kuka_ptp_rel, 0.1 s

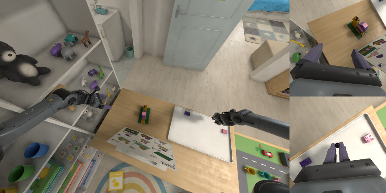R joints 51 89 -101 96 -29 -24 -32, 301 -643 102, 20 -32 -93, -84 -54 1, 14. L joints 89 37 -117 75 -33 25 -115, 613 173 235, 13 -54 -83, -96 -29 4, 94. Torso joints 635. Base. Camera 224 -17 891, 48 -13 -87, -26 -97 0

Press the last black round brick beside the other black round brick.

R: PTP_REL {A1 0.11, A2 -0.52, A3 0.89, A4 2.52, A5 0.20, A6 -1.16, A7 -4.84}
R: GRIP(0.1)
